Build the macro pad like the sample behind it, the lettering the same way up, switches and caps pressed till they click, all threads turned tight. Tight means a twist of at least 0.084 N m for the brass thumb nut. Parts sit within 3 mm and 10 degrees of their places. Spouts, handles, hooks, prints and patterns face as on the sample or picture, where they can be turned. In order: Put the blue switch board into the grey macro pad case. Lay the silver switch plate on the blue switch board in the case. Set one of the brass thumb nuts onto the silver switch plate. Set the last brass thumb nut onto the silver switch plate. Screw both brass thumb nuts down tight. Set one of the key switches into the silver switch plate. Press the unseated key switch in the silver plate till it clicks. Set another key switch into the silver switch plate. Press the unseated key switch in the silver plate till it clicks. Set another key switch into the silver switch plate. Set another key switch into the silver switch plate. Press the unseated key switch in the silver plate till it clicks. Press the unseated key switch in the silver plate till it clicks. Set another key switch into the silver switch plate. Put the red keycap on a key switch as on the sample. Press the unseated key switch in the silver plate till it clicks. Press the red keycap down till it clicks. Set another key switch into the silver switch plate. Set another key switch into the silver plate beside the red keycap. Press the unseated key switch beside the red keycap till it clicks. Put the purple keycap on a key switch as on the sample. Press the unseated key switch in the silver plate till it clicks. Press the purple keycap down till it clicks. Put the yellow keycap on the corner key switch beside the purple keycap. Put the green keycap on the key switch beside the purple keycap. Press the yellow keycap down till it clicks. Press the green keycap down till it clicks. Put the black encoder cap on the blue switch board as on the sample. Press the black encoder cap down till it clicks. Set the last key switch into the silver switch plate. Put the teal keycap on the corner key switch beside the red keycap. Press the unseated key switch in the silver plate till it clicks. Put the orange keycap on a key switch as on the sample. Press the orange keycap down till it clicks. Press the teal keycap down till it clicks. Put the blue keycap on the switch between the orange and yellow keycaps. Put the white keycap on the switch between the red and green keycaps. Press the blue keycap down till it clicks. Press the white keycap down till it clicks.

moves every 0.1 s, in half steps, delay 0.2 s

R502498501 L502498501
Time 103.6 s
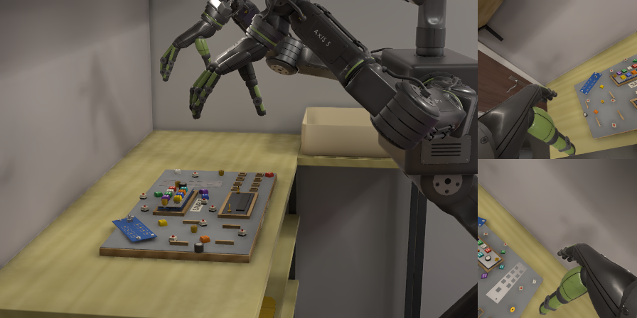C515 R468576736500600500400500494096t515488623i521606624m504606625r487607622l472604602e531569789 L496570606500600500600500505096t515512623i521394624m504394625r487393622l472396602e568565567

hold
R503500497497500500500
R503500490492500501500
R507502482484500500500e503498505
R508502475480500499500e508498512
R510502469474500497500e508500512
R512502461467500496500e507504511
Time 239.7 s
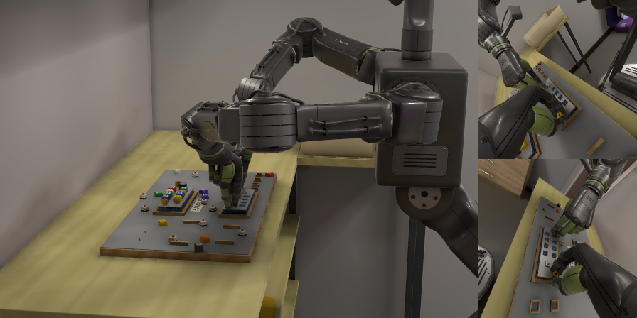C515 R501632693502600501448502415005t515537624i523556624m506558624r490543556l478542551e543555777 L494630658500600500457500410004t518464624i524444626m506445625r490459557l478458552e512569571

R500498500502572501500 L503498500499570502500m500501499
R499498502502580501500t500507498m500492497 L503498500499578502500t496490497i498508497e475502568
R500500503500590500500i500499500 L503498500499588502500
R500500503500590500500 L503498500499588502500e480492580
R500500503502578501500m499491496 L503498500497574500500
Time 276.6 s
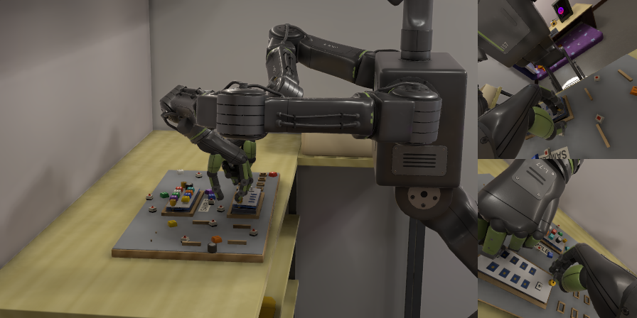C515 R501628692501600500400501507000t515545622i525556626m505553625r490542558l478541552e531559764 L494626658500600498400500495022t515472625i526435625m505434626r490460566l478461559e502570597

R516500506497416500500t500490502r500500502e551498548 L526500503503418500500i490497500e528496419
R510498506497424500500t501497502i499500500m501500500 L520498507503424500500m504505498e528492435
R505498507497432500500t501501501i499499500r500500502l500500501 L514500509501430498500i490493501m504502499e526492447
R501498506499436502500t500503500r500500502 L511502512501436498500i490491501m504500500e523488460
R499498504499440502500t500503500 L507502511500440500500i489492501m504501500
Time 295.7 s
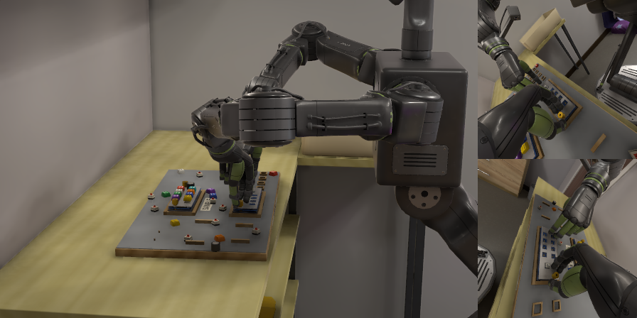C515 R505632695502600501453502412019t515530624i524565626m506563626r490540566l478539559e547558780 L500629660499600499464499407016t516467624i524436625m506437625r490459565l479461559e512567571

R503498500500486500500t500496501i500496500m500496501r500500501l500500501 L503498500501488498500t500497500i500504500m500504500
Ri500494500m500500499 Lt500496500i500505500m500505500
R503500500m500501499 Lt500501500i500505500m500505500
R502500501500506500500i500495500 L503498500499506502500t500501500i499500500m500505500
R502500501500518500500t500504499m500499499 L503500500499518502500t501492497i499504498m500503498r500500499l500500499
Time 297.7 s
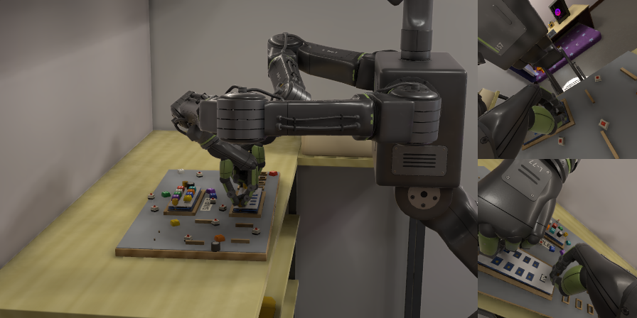C515 R505632694501600501402501518000t515540622i521543621m505559626r490541557l478541551e530564764 L499629660500600500400500504000t522459623i524443625m505453621r490458557l479459551e502572598

Rt502509497i500502501m499491496 L504498501t496490496i498506498m500499501
R500498500t500501500i500501500m499498500 L504496498t499499500i500501500m499500500r500501500l500501500
Rt500498500i500502500m499501500 Lt500502500i500498500m500498500r500501500l500501500
Rt500496499i501505500m500504499r501500500 Lt500504500i500497500m500495501
R502496501500490500500t501492500i503515502m500507499r500500502l500499501 L503498500500488500500t498507500i500492500m500487502r500500502l501500501e502492491
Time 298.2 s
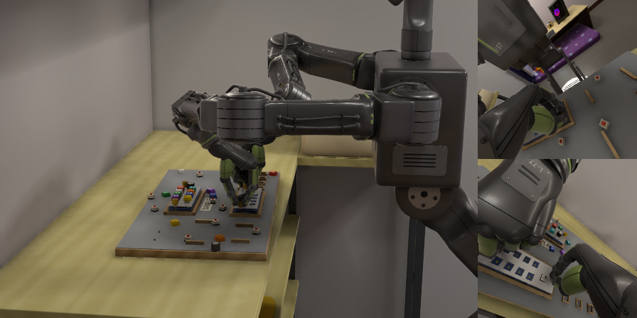C515 R505631694501600501402501518000t514538623i521542621m505560626r490542556l478542551e530564764 L500629660500600500400500505000t523461624i524442625m505453620r490458556l478459551e502572598

R502496501500468500500t501492501i503520504m501506499r500500504l501497503e522490526 L500498500500468500500t494509500i500494500m501482504r500499504l501501503
R500496503500444500500i504525506r500499503l501498505 L501498498499446502500t493508500m501481505r500501505
R499498504500424500500i502526506m501499500r500499506 L501498498499426502500t495504500m501490503r500501503l500501506
R502500501498414499500t500499501i500513503l500500502e561496561 L498498499500416500500m500498501r500500502e520496426
R503498500499416502500t500499501i499499500r500500504l500500502 L500496497502418501500m500502500r500500502
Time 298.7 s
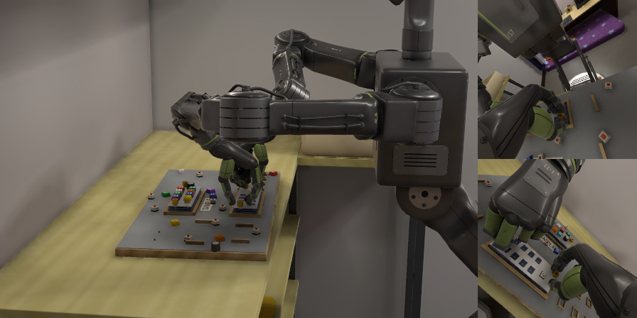C515 R505631694502600501401502488022t515530623i525564625m506568625r490541560l479539555e534563769 L500629660499600499403499475023t517472624i524435625m506434624r490459561l479460554e503571593

R503496500499420502500i499493500r500500502 L503496497502424501500r500500502l500500502
R503496500497428500500r500500502l500500502 L503498497503432500500r500500502e526484444
R500496500497436500500t500503500i500494500m500497500l501500502 L501498498501438498500t499497500i499503500m500504500r500501503
R500498500499438502500t500505499i500498499m500497499 L501500498500440500500l501500501
R500498500499446502500t500503500i500496500m500497500 L501500498500446500500i500504500m500504500
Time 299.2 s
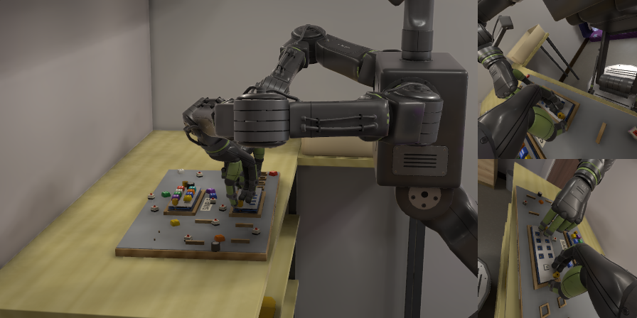C515 R505632694502600502435503424023t515528624i524566626m506566625r490540565l478539558e546561780 L500629660499600500444499417023t516472624i524435625m506434625r490459564l478461559e510568575

R502498501499456502500t500504500i500495500m500495500l500500501 L504498498500458500500t500497500i500504500m500504500r500500501
R503498500500470500500 L504498498500472500500i500504500m500504500
R503498500500486500500t500504500i500494500m500495500 Lt500497500i500505500m500504500
Rt500504500i500494500m500499500 Li500505500m500504500
Rt500499500i500494500 Lt500497500i500505500m500504500
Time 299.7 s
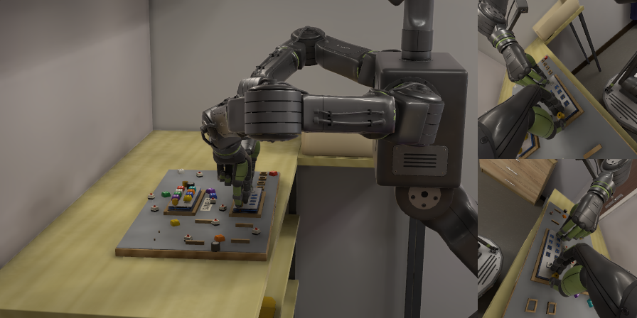C515 R505632694502600501470502405011t515534624i524559626m506560625r490540566l479539560e546562780 L500629659500600499480499402012t515468624i524441625m506441625r490460566l479461560e514564568

R503498500500506500500i500494500e500490497 L502498501500506500500t500497501i500499500m500499500
R503500500500518500500t500509497i499497498m500494497r500500499l500500499 L501500498500518500500
R501502498500534500500t501516494i498495496m500491496r500500497l501500497 L501500498500532500500t500495498i499505498m500503498r500500499l500500499e490514512
R503500500503548500500t501511497i499499498m500493498 L502500501500546500500t501487495i498511497m500509497r500500497l500500497
R503500500503556500500t501511496i500499499m499493497r500500497l501501497 L502500501500556500500t501484493i497514496m500511496
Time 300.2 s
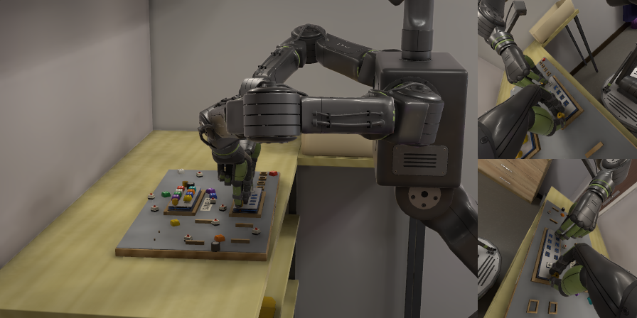C515 R505632694502600501461502408004t515536624i523551625m506559625r490540566l479539559e546560780 L500630659500600499471499404008t515465625i524441626m506442625r490460566l479461560e514565568

R504500498500562500500t501512496i499497499m499490496r500500497l501500497 L500500500500562500500t501483494r500500497l501500497e476516545
R501500498500568500500t501513496i499496499m499488495l500500498 L503500500500566500500t501481493i497513495m499509496r500500497l501499498
R500498500500574500500t502515495i499496498m499487494r500500497l500500498 L503498500499570502500t500484494i497512495m499507497r500500497l501499498
R500498500500580500500t503517494i499496498m499485493l500500498 L503498500499576502500t498485494m500505498r500500497l500500498e476508563
R500500500500588500500t504518492m499484492r500501497l500501498 L503498500500586500500m500504498r500500497l500500498
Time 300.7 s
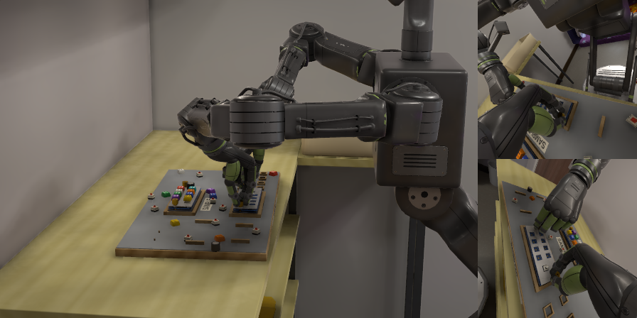C515 R505632694502600502417502444001t514539623i523549624m507560626r490540561l479539555e545559779 L500630660500600500424500435003t518463624i524444626m506447624r490460562l479460556e508570578

R500498500502586501500m499483492l500501498 L503498500500584500500t496485494i498513495l500500498e481500573
R500498500502572501500t506518493i500501501r500501498 L503498500500568500500t494483494i498515495r500499498l500499498
R500498500500550500500i501505502m498482491l500501499 L503498500499546502500t493481492i498516494l500499498
R502498501501524498500 L503498500499522502500r499499499
Ri502507503m498481490r499501499l500501499 Lt491483492r499499499l500499499
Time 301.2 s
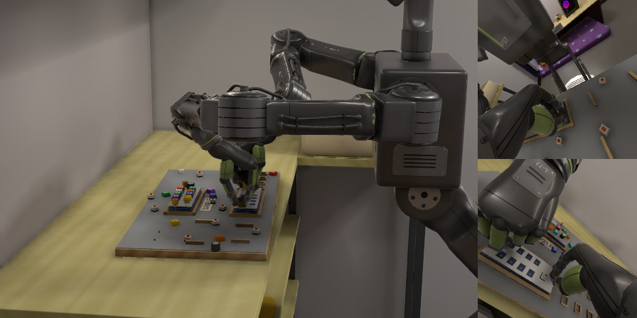C515 R505632694501600501401501512000t514540623i521543621m507561626r490541557l479541552e532562766 L500630660500600500400500499000t522461623i524444626m505450623r491460558l479459552e503571596

Li495513494
R502500501500500500500 L503496500500500500500
Lt489484493r500499499
Rt503517493i502508504m498480490r500501499
R500498503t502510497i501504503m499488495r500501500 Lt494491497i499509497m500501500
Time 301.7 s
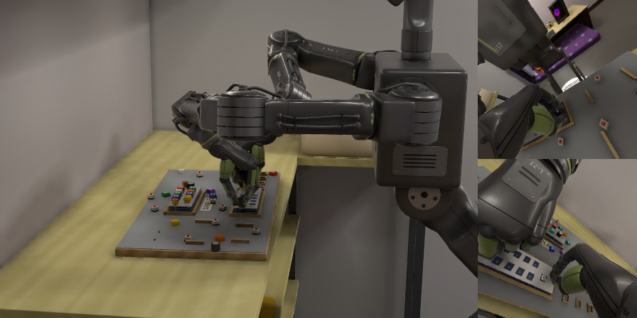C515 R505631694501600501402500518000t515540623i521544621m507561626r490542556l478542551e530562763 L500629660500600500400500505000t522460623i524444626m505450623r490459557l478458551e502571598

R499498502t500501500i500501500m501499500r500499500 Lt500499500i500501500m500501500r500501500
R497498500t500497500i500502499m502504500r500499500 L504496501t500502500i500498500m500498500
Rt500496500i501505500m501505500 Lt500503500i500496500m500495500
R499496502500490500500t501492500i502513502m500507499r500500502l500499501e508492509 L503496500500490500500t497508500i500490499m500487501r500500502l500501501
R500496503500468500500t501491501i502520505m500505500r500501504l500498504e522490526 L501494498500470500500t494510500i500490499m501484502r500501506l500502503
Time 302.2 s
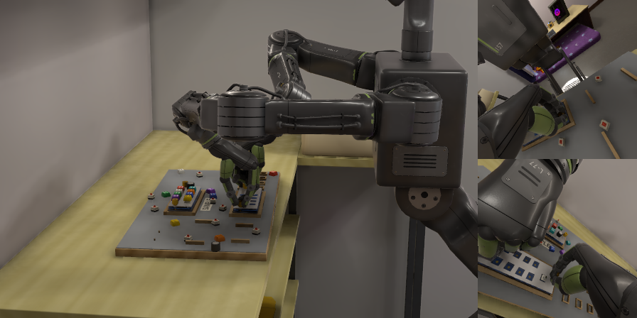C515 R505631694501600501402501518000t514538623i521544620m506563626r490541556l478542551e530562763 L500629660500600500400500505002t523463623i524442626m505450623r490459556l478458551e502571598

R500496503500444500500i503525506m500500499r500499504l500499503 L500496497500446500500t493510500i499494499m501485502l501502506
R499500504500424500500i502527507r500499503l501499505 L498498499500424500500t495503501i499500500m501495501r500500503e517494433
R500502503498414499500i501513503r500498504 L500500500500416500500t498499501r500500502l500500503
R504496501497416500500i500499500m500499500r500498503l500500503e554490548 L501498498502420501500t499498501m500502501r500500502l500500502
R503494500499422502500i500493499m500499500r500499503l500500502 L503498497502426501500r500500502
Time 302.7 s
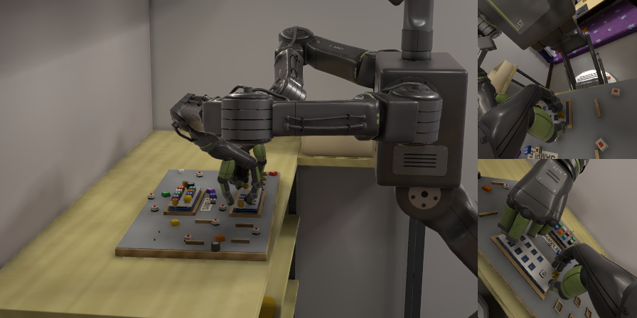C515 R505632694502600502404503472025t515529624i524571626m507566625r490541561l478540556e537561772 L500629660500600499409500459025t516473624i524434625m506433625r490460562l479460557e504570589

R503496500499428502500r500500502l500500502 L503498497500430500500r500500502
R500498500497434500500t500503500i500495500m500496500r500501502l501499502 L503498497500436500500t500498500i500501500m500501500r500500502l500501501e523480457
R499498502497438500500i500496500r500501502 L501500498500440500500t501491498i500505499m500504498r500499500
R500498500499446502500t500505499i499498500m500498499r500501501 L501498498502448501500t500495500i500505500m500506500r500500501
R501498498499456502500t500502500i500497500m500497500 L501498498502458501500t499496500i500504500
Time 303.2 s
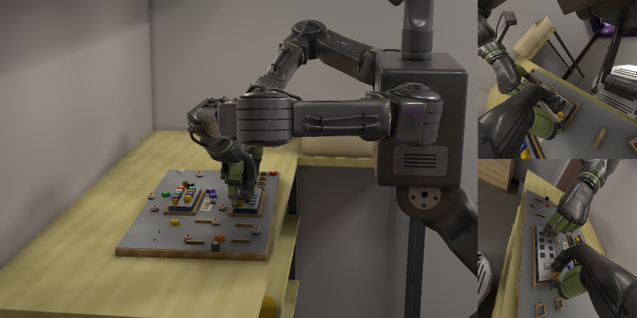C515 R505632695502600501444502417020t515530624i524565625m507564625r490540565l479539559e546557780 L500629660499600499454499411021t515471625i523435625m506435626r490460565l478461559e511567573

R503498500500470500500t500503500i500495500m500495500 L503498500501472498500t499498501i500504501m500504501
R503498500500486500500 L503498500t500497500i500505500m500505500
Rt500503500i500495500m500495500 L501498498500498500500t501500500i500506500m500506500
Rt500499500i500495500m499500500 Lt500501500i500502500m500506500
Ri500495500 Li500501499m500506500
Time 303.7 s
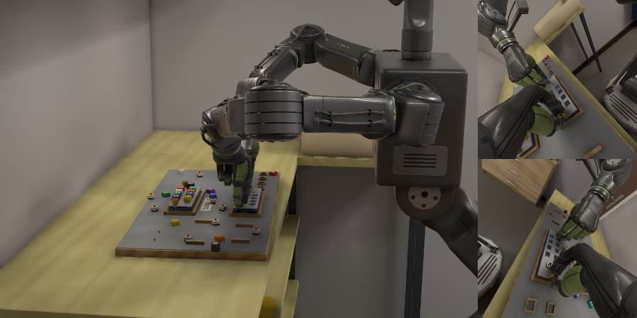C515 R505632694502600501470501405010t515533624i524559625m507558625r490540566l479539560e546560780 L500629660500600500480500402008t515465625i524442626m506443626r490460566l478461559e514564567

Ri500495500m500500499 Lt501491498i499506498m500503498r500500499
Rt500504499i499499499m500497499 Lt502482494i498510496m500506495r500500497l501499498
Rt501512497i498496498m500493498r500500498l500500498 Lt502476490i497513495m499509493l501499497
Rt502519493i498493496m500490495r500500497 Lt501484494i498510496m499506496r500500497
R503498500500506500500t502521492i498491496m499489495r500500497l501500497 L503498500500506500500t501486495r500500497l501499498
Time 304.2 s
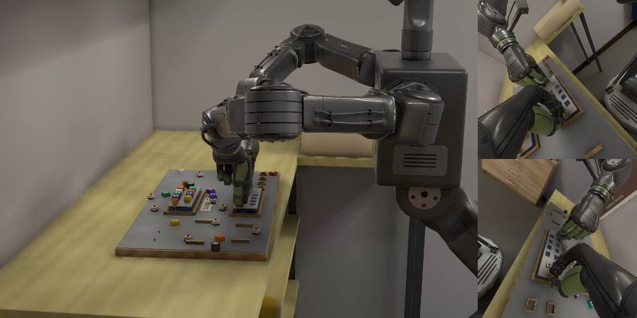C515 R505632694502600501470501405007t515534624i524553625m506558625r490540566l479539560e546560780 L500629660500600500480500402004t515464624i524443626m506447625r490460564l479461558e514564567

R503498500500518500500i498491496r500500497 L503498500500518500500m500505498r500500497l501500498
R503498500500532500500r500500497l501501497 L502500501499532502500t502486495r500500497l500500498e487510518
R501500498502546501500m500489495r500500497e503488500 L502500501499544502500
R501500498502556501500m500488494r500500497l500500498 L503500500500554500500i497511496m500503498r500499497l500500498
R500500500501562498500i499494498r500501497l500500498 L503500500500560500500
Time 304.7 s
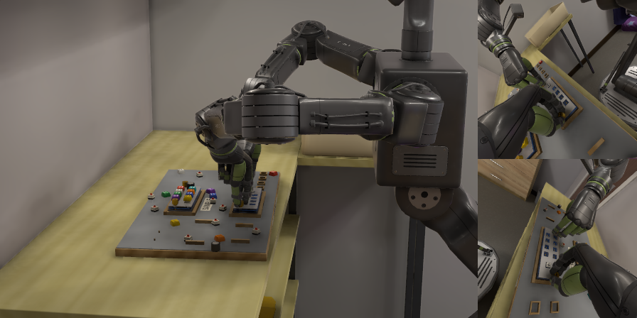C515 R505632694502600501454502411002t516537623i523551624m505557625r490540561l479540555e546558780 L500630660499600499463499407003t515463624i525443626m506448624r490460560l479460554e513565569

R500500500501566498500 L502500501500564500500m500502499l500499498e476516548
R500500500500572500500t500517493m500486493r500501498l500501498 L503500503500570500500t501484494i497513495m500503499r499499499
R500498500499580502500 L503498503500578500500t500482493i497514494l500499499
R500500500500586500500i499498499m500485493r499501498 L503498503499584502500t499480492i496515494r500499499l500499499e474506578
R498498499500586500500 L504498501499582502500t497480492m500499501r500499499
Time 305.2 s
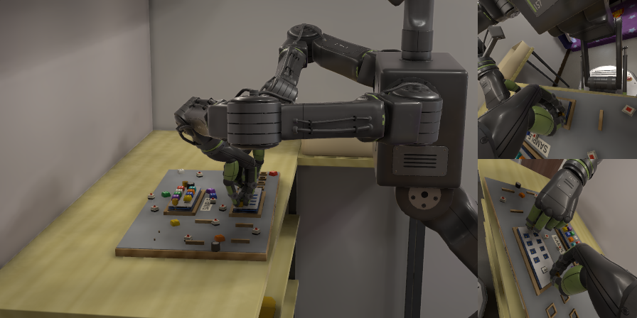C515 R505632694502600501411502455000t514538623i523548623m505558625r490541557l479540552e543560778 L500630660500600500416500445000t518462624i525443626m505451622r490459557l478459552e507570581

R500498500502574501500i500501500m501485492r499501499l500501499 L504498501500570500500i496516494e486496564
R499500502503552500500 L504500501500550500500t494481492i496517493m501496502r500499499
R500498503501526498500t503518493i501506503m501483491r500501499 L504498501499526502500
Lt491482492i496516493m501494504
Lm501492505
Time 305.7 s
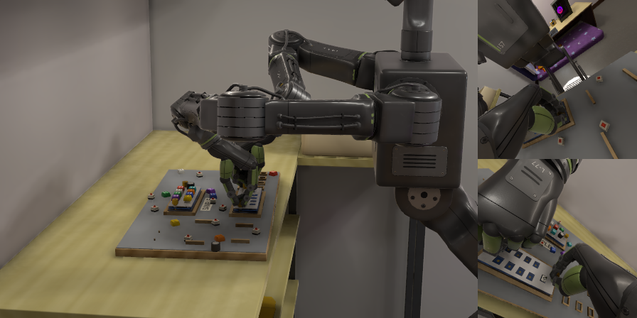C515 R504632694501600501401501516000t513538623i521543621m507560626r490542556l478541551e530562764 L500629660500600500400500504000t522460623i524443626m505455621r490458556l478458551e502571597

Rt504518493i502508503m496484492r500501500
Rt502511496i501505502m497490496 Lt494489496i498510496m500495503
Rt500502499i500501500m500498499r500499500 Lt499498499i499502499m500499500
Rt500498500i500502500m501501500r500499500 Lt500502500i499498500m500498500
Rt500496500i500504501m501503500 Lt500504500i500496500m500496500
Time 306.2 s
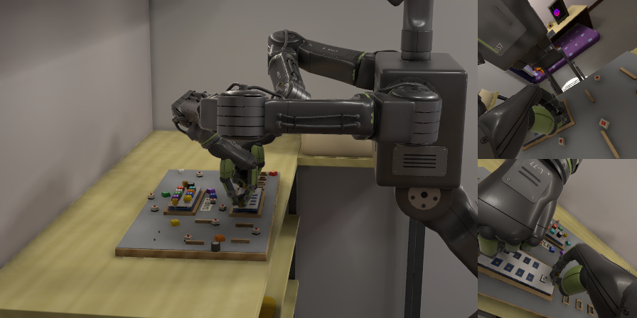C515 R504631694501600501402501517000t513539623i521543621m509561626r490543556l478542551e530562763 L499629660500600500400500505000t522461624i524443626m505455621r490457556l478458551e502571598

Rt501493500i502513502m500506499r500500501l500499501 Lt498508500i500492500m500486502r500501502l500501501
Rt502493501i503520505m499505499r500498503l501498503 Lt494510500i500492499m501480504r500503503l500500503
Ri503525506m497502499r500499506l501498505 Lt494508501i500496500m501477506r500502506l500501503
Ri503528507m497499500r500499504l500499503 Lt495502501i499500500r500501504l501502506
Ri503530506m498498500l500500502 Li500502500m500497501
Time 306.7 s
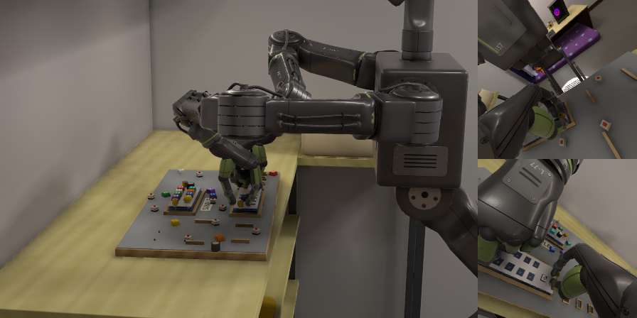C515 R505631694501600500402501517012t514530623i522548619m509567625r490541558l478540553e530562763 L500629660500600500400500505018t519470624i524434625m506440623r490460558l478459553e502571598

Ri503529506r500500502l500500502 Lm500503500r500499504l500500503
R503500500i500500501 L502496501m500504500l500500502
Ri499489500r500500502 L504494498
R505494497i499487499r500500502l501500502 Lr500500502
R504494498r500500502 L501494498
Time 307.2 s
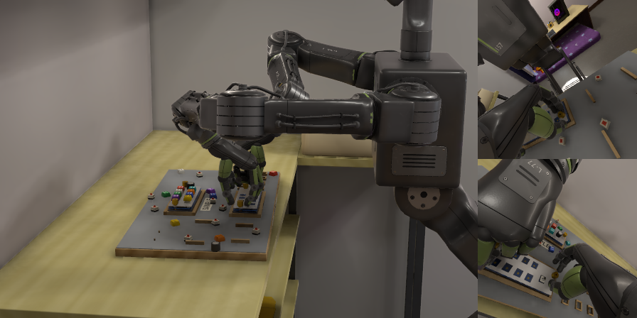C515 R504632694501600501402501518026t515529624i524575627m506565625r490541563l478539557e530563764 L500629660500600500400500505021t516471625i524435625m506434625r490459564l478461559e502571598

R501490498r500500502 L500490500
R500484500r500500502l500500501 L502484501
R498478506500504500500 L498480496500496500500
R490478521500512500500 L492478485500486500500
R476482538500522500500e516486518 L479480472500472500500
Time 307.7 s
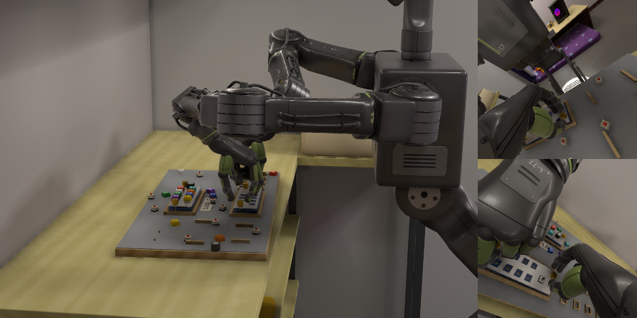C515 R504629694501600501402501518021t515529624i524565626m506565625r490540566l479539559e530561764 L500627660500600500400500504021t516471625i524435625m506435625r490459566l478461559e502570598

R463484557500534500500 L467482462500458500500
R454486574500542500500 L459484455500450500500e515488445
R449488583500548500500 L458484454500450500500
R448488587503550500500 L465486461500456500500
R445490587503550500500 L476490472500468500500
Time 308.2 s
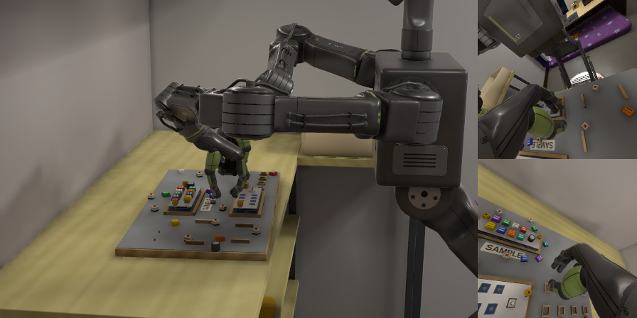C515 R495625709502600500411501545021t515529624i524565626m506565625r490540566l479539559e535559769 L491622651500600500405500470021t516471625i524435625m506435625r490459566l478461559e505567587

R447492586502550501500e508500509 L486494483500482500500
R452494580502546501500e503498503 L494498492500492500500
R462494564502536501500
R474494543500524500500
R485496524500514500500
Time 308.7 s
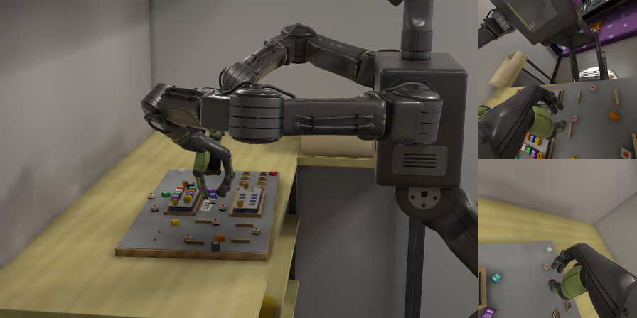C515 R481623732502600501440501580021t515529624i524565626m506565625r490540566l479539559e538559773 L486621646500600500413500450021t516471625i524435625m506435625r490459566l478461559e508567579

R495498509502508501500
R500500503
hold
hold
hold
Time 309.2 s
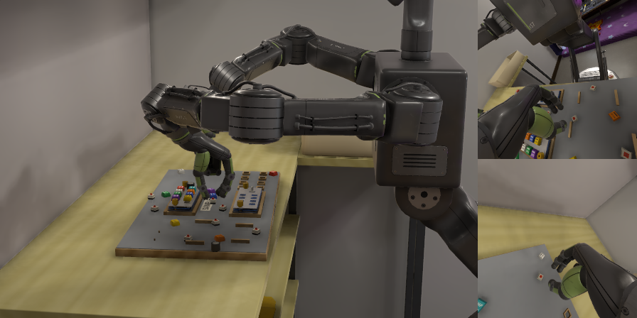C515 R477623737502600501449500586021t515529624i524565626m506565625r490540566l479539559e538560773 L486621646500600500413500451021t516471625i524435625m506435625r490459566l478461559e508567579

hold
hold
R501498496
hold
hold
R503496500
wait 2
Lt500503500i500496501m500502499
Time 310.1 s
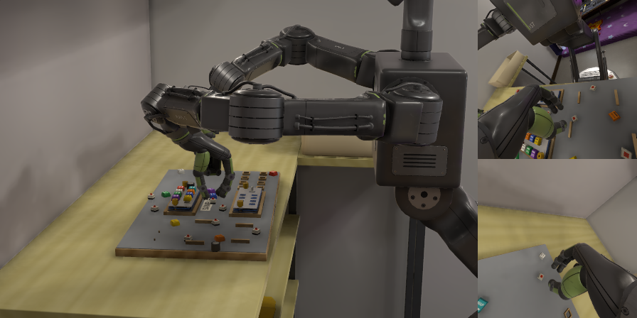C515 R477623736502600501448500586021t515529624i524565626m506565625r490540566l479539559e538560773 L486621646500600500413500451021t516471625i524435625m506435625r490459566l478461559e508567579

Lt499514502i498483503m499513489
Lt499528501i496470501m499519472
Lt500535498i493467497m500518460
Lt500528497i494476496m501508467
Li495488497m501501480
Lt500506499m501500491
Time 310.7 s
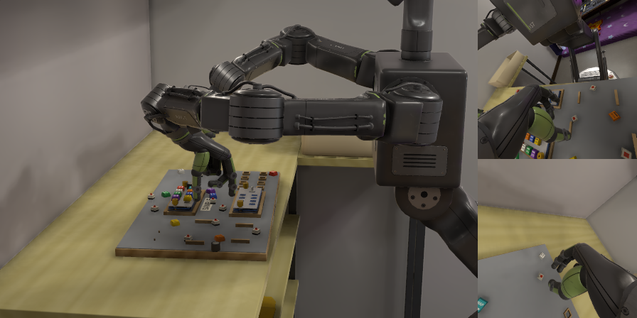C515 R477623737502600501448500586021t515529624i524565626m506565625r490540566l479539559e538560773 L486621646500600500413500451051t515497626i520406627m505455596r490459566l478461559e508567579

Lm500500495
hold
hold
Rt500497501i500504501m500498499
Rt500486503i499516503m499487489
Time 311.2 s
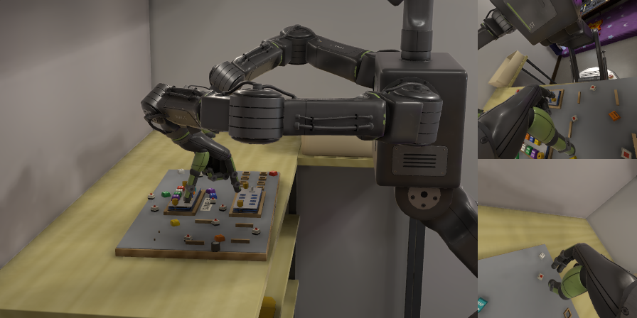C515 R477623737502600501448500586021t515529624i524565626m506565625r490540566l479539559e538560773 L486621646500600500413500451072t515512623i515394624m506456575r490459566l478461559e508567579

Rt500472502i497530501m499481472
Rt500466498i494533497m500482459
Rt500473496i494524495m501492467
Ri494512497m501500480
Rm500500491
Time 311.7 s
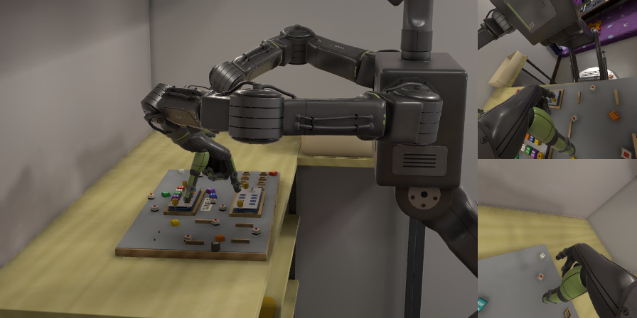C515 R477623737502600501448500586058t515498625i519599626m506543589r490540566l479539559e538560773 L486621646500600500413500451072t515512623i515394624m506456574r490459566l478461559e508567579

Rm500500495
Rt501505501i500497501 Lt500494501i500503501
R502506501t500517501i500488501 L501504498t500484502i500511502
R502516501t500516501i500488501 L501512498t500485501i500511501
R502520501499500502500t500513500i500488500 L501516498t500488500i500513500
